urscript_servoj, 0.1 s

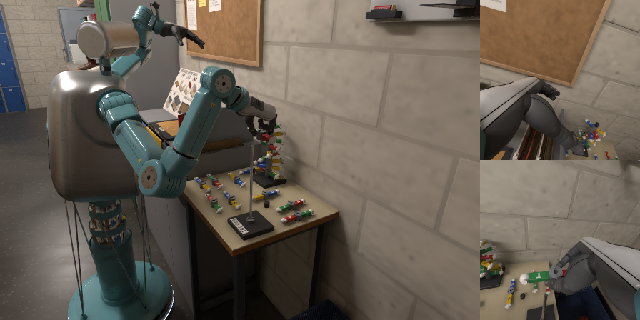R joints 19 62 48 110 71 -103 42, 413 -517 330, 30 42 -86, 83 -55 2, 13, tips 15 27 125, 15 65 126, 6 44 65. L joints 126 37 -56 118 79 -90 129, 432 51 548, 31 -78 -55, -92 -39 4, 96, tips 15 12 123, 21 -106 124, 4 -106 125. Torso joints 269. Base. Camera -58 -1225 595, 45 80 -38, 87 -49 0
servoj([0.3355, 1.0758, 0.8342, 1.9205, 1.2405, -1.7986, 0.7377]) # right
rq_move(222) # right
set_thumb([0.015, 0.027, 0.125]) # right
set_index([0.015, 0.065, 0.126]) # right
set_middle([0.006, 0.044, 0.065]) # right
servoj([2.1989, 0.6527, -0.9819, 2.0621, 1.3822, -1.5784, 2.2451]) # left
rq_move(0) # left
set_thumb([0.015, 0.012, 0.123]) # left
set_index([0.021, -0.106, 0.124]) # left
set_middle([0.004, -0.106, 0.125]) # left
set_torso([0.269])
set_base([0.000, 0.000, 0.0000])

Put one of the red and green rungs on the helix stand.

servoj([0.2382, 1.0893, 0.9134, 1.9100, 1.2757, -1.8028, 0.7085]) # right
rq_move(255) # right
set_thumb([0.015, 0.036, 0.123]) # right
set_index([0.016, 0.056, 0.124]) # right
set_middle([0.006, 0.044, 0.066]) # right
servoj([2.1989, 0.6523, -0.9828, 2.0611, 1.3818, -1.5787, 2.2444]) # left
set_base([0.000, 0.000, 0.0001])
